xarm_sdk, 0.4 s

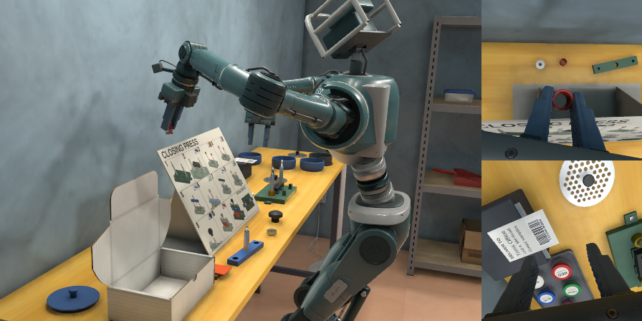R 427 -319 153, 2 15 -99, -99 16 0, 54. L 477 331 311, 38 -8 -92, -21 -98 0, 20. Base. Camera -185 1606 544, 33 -92 -22, -94 -34 3
right.set_servo_cartesian([427.5, -319.3, 153.1, 179.8, 8.5, -99.1])
right.set_gripper_position(420)
left.set_servo_cartesian([476.9, 330.8, 311.2, -179.8, -22.9, -12.1])
left.set_gripper_position(156)
base.move(0.0, 0.0, 0.0)

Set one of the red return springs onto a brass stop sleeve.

right.set_servo_cartesian([427.4, -319.3, 153.3, 179.8, 8.5, -99.1])
left.set_servo_cartesian([436.0, 240.3, 319.7, -180.3, -24.0, -27.4])
left.set_gripper_position(10)
base.move(-0.1, 0.1, 0.0)
